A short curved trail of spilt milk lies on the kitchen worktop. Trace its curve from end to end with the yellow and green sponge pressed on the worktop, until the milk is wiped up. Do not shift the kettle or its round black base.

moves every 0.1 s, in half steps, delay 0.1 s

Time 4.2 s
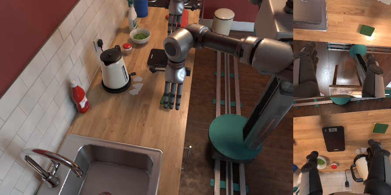C550 R531667511500600500479500402126t500425645i523574647m500574647r477574647e582619576 L520666396500600500521500598126t500576645i523426647m500426647r477426647e595597355

hold
B500504505
B500513518
B500526535
B501537549
B503545560
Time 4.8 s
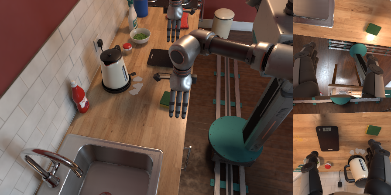C550 R527667496500600499486499401126t500425645i523574647m500574647r477574647e576619566 L525665380500600499514501599126t500576645i523426647m500426647r477426647e600597346

B504548565
B506547564
B509541558
B509532548
B506522534
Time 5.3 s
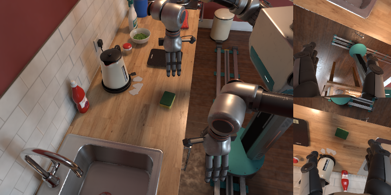C550 R520667437500600501510501400126t500425645i523574647m500574647r477574647e551619518 L545667323500600501490499600126t500576645i523426647m500426647r477426647e626597310

B503511517
hold
hold
hold
hold
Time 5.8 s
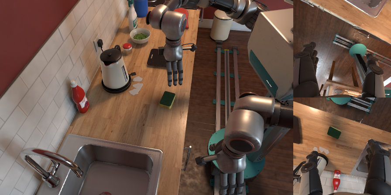C550 R520667427500600500514500401126t500425645i523574647m500574647r477574647e546619505 L549666314500600500486500599126t500576645i523426647m500426647r477426647e634597302

hold
hold
hold
hold
hold
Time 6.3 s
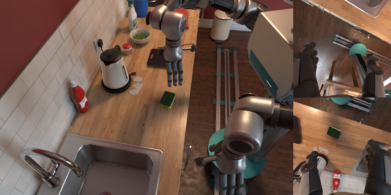C550 R520667427500600500514500401126t500425645i523574647m500574647r477574647e546619505 L549666314500600500486500599126t500576645i523426647m500426647r477426647e634597302

R502520512501488502500t500501500i500499500m500499500r500499500
R503544522499472503500t500506500i500494500m500494500r500494500
R503566535497458505500t500511500i500489500m500489500r500489500
R502582546497450505500t500507502i500497501m500497501r500497501
R503592547497444505500t500499499i500500499m500500499r500500499
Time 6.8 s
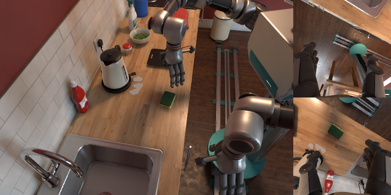C550 R520676431498600499533500405119t500431646i523567647m500567647r477567647e544623512 L549666314500600500486500599126t500576645i523426647m500426647r477426647e634597302

R502596546497442505500t500501499i500497499m500497499r500497499
R502598539496442506500i500497499m500497499r500497499
R504598532495442504500t500503500i500497500m500497500r500496500
R503600528495444504500t500504501i500497501m500497501r500497501
R502596525495448504500t500516503i500491502m500491502r500491502
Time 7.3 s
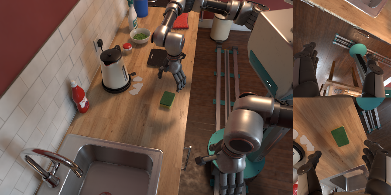C550 R521705443495600493580500440111t500434645i523563647m500563647r477563647e543639527 L549666314500600500486500599126t500576645i523426647m500426647r477426647e634597302

R501580516497462503500t500502500i500499500m500499500r500499500
R501558508498478501500t500508501i500496500m500496500r500496500
R501530502498490501500t500494498i500504499m500504499r500504499
R500508500t500495498i500503499m500503499
R500500500500500500500
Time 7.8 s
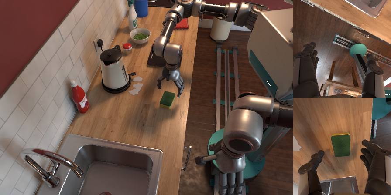C550 R521721446495599488593500463102t500440646i523560647m500560647r477559647e543650533 L549666314500600500486500599126t500576645i523426647m500426647r477426647e634597302

hold
R500504500t500504500i500498500m500498500r500498500
R500518500t500510500i500492500m500492500r500492500e499502496
R499536498t500512500i500488500m500488500r500489500e497508490
R499546496i500488500m500488500r500489500e496522493
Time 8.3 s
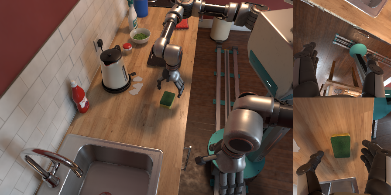C550 R521724446495599489593500462097t500442645i523557647m500557647r477557647e543651533 L549666315500600500486500599126t500576645i523426647m500426647r477426647e634597302

R499550498t500506500i500488500m500488500r500489500e496526495
R500542500500500500500t500504500i500488500m500488500r500489500
R501532502t500505500i500488500m500488500r500489500
R500522500t500507500i500488500m500488500r500488500
R500520500t500509500i500495500m500495500r500489500
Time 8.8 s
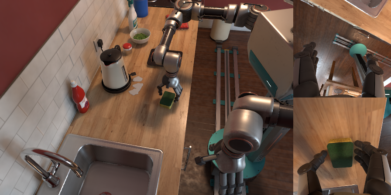C550 R521734446496599489593500463073t500450645i523540647m500540647r477542647e543656531 L549666314500600500486500599126t500576645i523426647m500426647r477426647e634597302

R500512500t500510500i500495500m500495500r500495500
Rt500510500i500496500m500496500r500496500
Rt500511500
Rt500502500i500498500m500498500
Rt500506499i500495499m500495499r500494499
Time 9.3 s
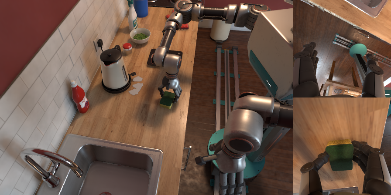C550 R521737446496599489593500463055t500461646i523533647m500533647r477533647e543657530 L549666314500600500486500599126t500576645i523426647m500426647r477426647e634597302

Rt500511498i500492499m500492499r500491499
hold
Rt500511498i500493499m500493499r500492499
Rt500511498i500493499m500493499r500492499
Rm500493499
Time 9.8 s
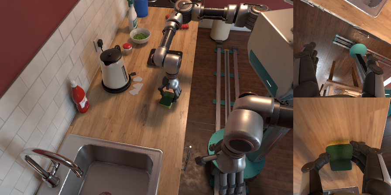C550 R521737446496599489593500463047t500465645i523528646m500529646r477528647e543657530 L549666314500600500486500599126t500576645i523426647m500426647r477426647e634597302

Rt500508499
Rt500505500m500495500
R498498501t500503500i500497500m500497500r500497500
R496480501500506500500t500502500i500498500
R494462500502516499500t500502500m500498500r500498500
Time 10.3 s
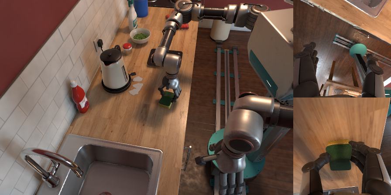C550 R521736446496599489593500462044t500465645i523526646m500527647r477526647e543657530 L549666314500600500486500599126t500576645i523426647m500426647r477426647e634597302

R483454499502536499500i500498500
R470458499503552497500t500503500i500499500
R456470500503558497500
R448484502503560497500t500503499m500498499
R444494504503560497500r500498499
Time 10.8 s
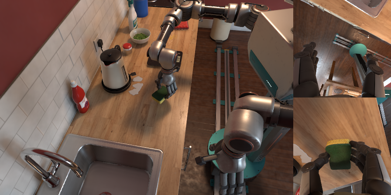C550 R514727446494600493573500432047t500463645i523527647m500527647r477526647e542652528 L549666314500600500486500599126t500576645i523426647m500426647r477426647e634597302

R444498502503560497500
R446500501503560497500t500507499i500497499m500497499r500497499
R446500501501560497500t500510499i500495499m500495499r500495499
R444500502501560497500t500513498i500494499m500494499r500493499
R444502504501558497500r500494499
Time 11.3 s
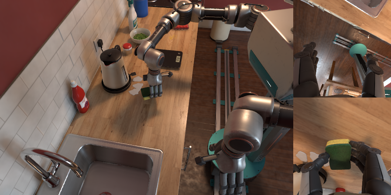C550 R497726447496600499519500402046t500463645i523526647m500527646r477526647e540652520 L549666314500600500486500599126t500576645i523426647m500426647r477426647e634597302

R443504506499558498500t500508499i500496499m500496499r500496499
R444504508499560498500t500505499i500498499
R446508509499560498500t500504500m500497500r500498500
R447512513499556498500t500503500i500499500m500498500
R453516517499544498500t500503500
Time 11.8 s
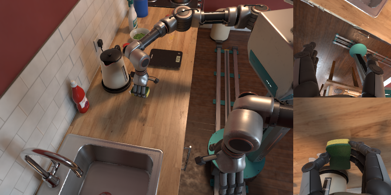C550 R482727449499600500463500407044t500465645i523525646m500526647r477525647e539656510 L549666314500600500486500599126t500576645i523426647m500426647r477426647e634597302

R461518517499530498500t500503500m500498500
R478512511500514500500
R495504504501504502500t500503499r500498499
hold
hold
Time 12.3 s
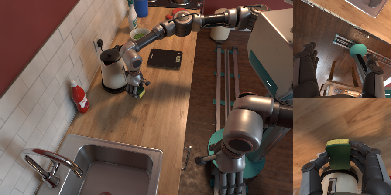C550 R476730452500600500446500416047t500462645i523526647m500527647r477526647e539659504 L549666314500600500486500599126t500576645i523426647m500426647r477426647e634597302

Ri500498500
R498502501t500506499i500497499m500497499r500497499
R493514504498500501500t500508499m500496499r500496499
R489526506
R488530508
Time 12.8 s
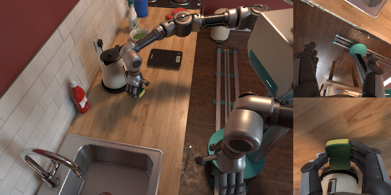C550 R475731452500600500446500416047t500462645i523526647m500527647r477526647e539660504 L549666314500600500486500599126t500576645i523426647m500426647r477426647e634597302

R490530508501498502500
R494524508501496502500t500505500m500497500r500497500
R499514511500494500500i500498500
R508510518500490500500t500504500m500498500
R515508527500486500500i500498500r500497500
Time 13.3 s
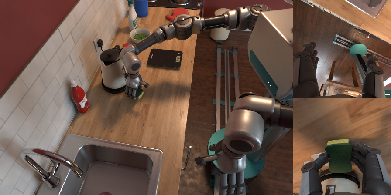C550 R474737455500600499449499414046t500463645i523526647m500527647r477526647e539664503 L550666314500600500486500599126t500576645i523426647m500426647r477426647e634597302

R517506532500484500500
R518506534500482500500
R517504532501482497500r500497499
R516504529501484497500t500503499
R514504529499484498500
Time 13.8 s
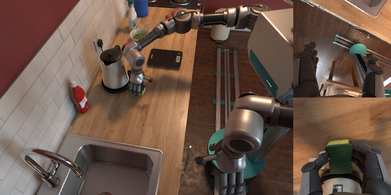C550 R478737462499600500463499407046t500463645i523527647m500527647r477527647e540662515 L549666314500600500486500599126t500576645i523426647m500426647r477426647e634597302

R513504534500482500500t500503500r500497500
R511504532500484500500t500504500e504488530
R510504530501486497500t500506500m500497499r500496500e503492522
R511504532501484497500i500497499
R507506535500482500500
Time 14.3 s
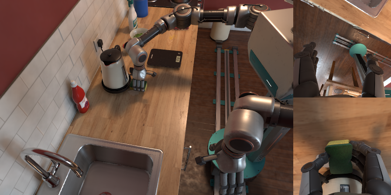C550 R481737469499600499476499403047t500463645i523527647m500527647r477527647e541660523 L549666314500600500486500599126t500576645i523426647m500426647r477426647e634597302

R505504534500484500500t500504499
R506504532501486497500
R505504534501484497500
R503504535502482499500t500503500i500498500
R503504535500484500500
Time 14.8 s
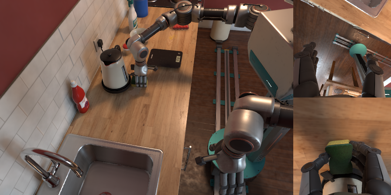C550 R482738478500600499493499400046t500463645i523527647m500527647r477527647e543660531 L549666314500600500486500599126t500576645i523426647m500426647r477426647e634597302

R502504531500484500500
R499504534502484499500
R497504537501482497500t500505499i500497499
R497504537499482498500
R500504534500484500500
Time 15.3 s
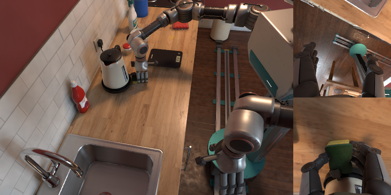C550 R482738486500600499509499400047t500463645i523527647m500527647r477527647e545660537 L549666314500600500486500599126t500576645i523426647m500426647r477426647e634597302

R514504523502490499500t500505500
R527504512502496499500t500504500
R543504503
R554500499
R556486498
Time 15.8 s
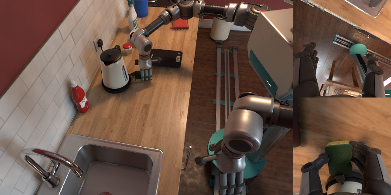C550 R489738490499600500515500401047t500463645i523527647m500527647r477526647e548659544 L549666314500600500486500599126t500576645i523426647m500426647r477426647e634597302

R550472498
R542462499t500506499
R533462498i500497500
R518476498
hold
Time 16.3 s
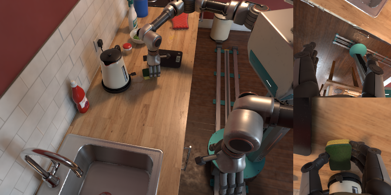C550 R500730489499600500515500401047t500463645i523527647m500527647r477526647e552654552 L549666314500600500486500599126t500576645i523426647m500426647r477426647e634597302

R500500500
R500500500t500505499
R503498497500496500500t500504500
R511492475498482501500i500498500
R522486451499468503500
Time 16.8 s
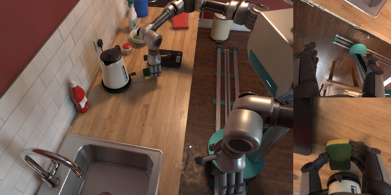C550 R500729489500600500516500401047t500463645i523526647m500527647r477526647e552653552 L549666314500600500486500599126t500576645i523426647m500426647r477426647e634597302

R532484431499454504500e485486473
R540486417498444507500i500497499e484486470
R541490413496442506500t500506499e482492466
R541494413496442506500t500507499
R541498413496442506500
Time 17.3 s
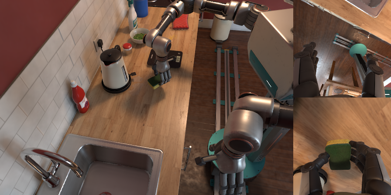C550 R510725468496600496561499421047t500462645i523526647m500527647r477526647e548651545 L549666314500600500486500599126t500576645i523426647m500426647r477426647e633597302

R541504413495442504500
R536518419494442502500t500506499
R532532431494448502500t500505499
R522540457496468501500
R509538482t500504500
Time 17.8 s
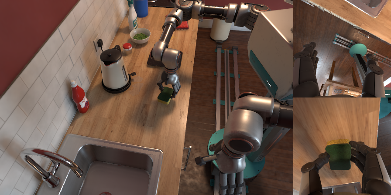C550 R520730447496599490592500461047t500463645i523526647m500527647r477526647e543654532 L549666314500600500486500599126t500576645i523426647m500426647r477426647e633597302

R503532497i500498500r500498499
R500524500
R500514500t500506499r500497499
Rt500508499i500496499m500496499r500496499
Rt500509499r500495499
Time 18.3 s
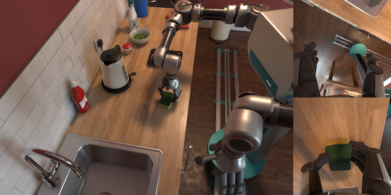C550 R521737446496599489593500463048t500462645i523527647m500527647r477526647e543659530 L549666315500600500486500599126t500576645i523426647m500426647r477426647e634597302

hold
Rt500507499i500497499r500497499
R500500500t500501500i500505501m500504501r500505501
R500498500t500488501i500519501m500518501r500519501
R500496500t500481500i500527500m500527500r500527500
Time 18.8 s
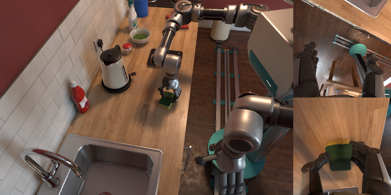C550 R521737446496599489593500463047t500463645i523527647m500528647r477527647e543659530 L549666314500600500486500599126t500576645i523426647m500426647r477426647e634597302

Rt500481500i500524499m500524499r500525499
R500498500t500488499m500514499r500515499
R500498500i500506499r500506499
R500494500
R500488500
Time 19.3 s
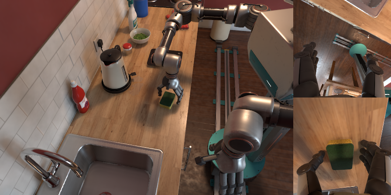C550 R521736446496599489593499463094t500444645i523555647m500555647r477556647e543658530 L549666314500600500486500599126t500576645i523426647m500426647r477426647e634597302

R500476500
R500464500
R500448500e502466506 Le498500501
R504436499
R513424496
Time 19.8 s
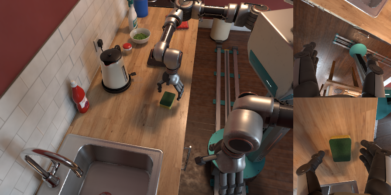C550 R521726446496599489593500463095t500443645i523556647m500555647r477556647e543654531 L549666314500600500486500599126t500576645i523426647m500426647r477426647e634597302

R522418495
R530424494
R534432493
R531446492500500500500
R525458494
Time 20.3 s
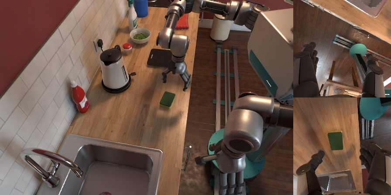C550 R527707444496599489593500463095t500443645i523556647m500555647r477556647e544643532 L549666314500600500486500599126t500576645i523426647m500426647r477426647e634597302

R514478498
hold
hold
hold
hold
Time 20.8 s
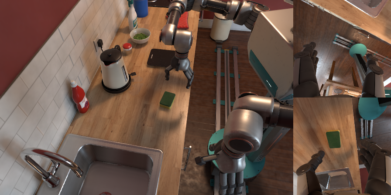C550 R531702444496599489593500463095t500443645i523556647m500555647r477556647e544640532 L549666314500600500486500599126t500576645i523426647m500426647r477426647e634597302

hold
hold
hold
hold
hold
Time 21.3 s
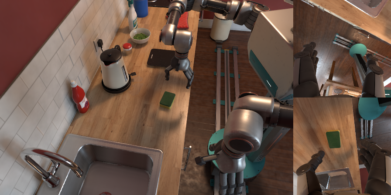C550 R531702444496599489593500463095t500443645i523556647m500555647r477556647e544640532 L549666314500600500486500599126t500576645i523426647m500426647r477426647e634597302

hold
hold
hold
hold
hold
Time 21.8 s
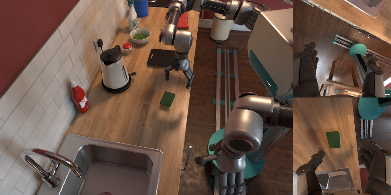C550 R531702444496599489593500463095t500443645i523556647m500555647r477556647e544640532 L549666314500600500486500599126t500576645i523426647m500426647r477426647e634597302

hold
hold
hold
hold
hold
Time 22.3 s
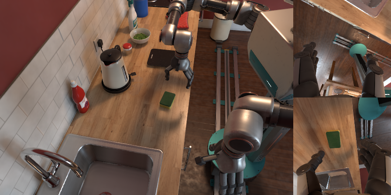C550 R531702444496599489593500463095t500443645i523556647m500555647r477556647e544640532 L549666314500600500486500599126t500576645i523426647m500426647r477426647e634597302

done
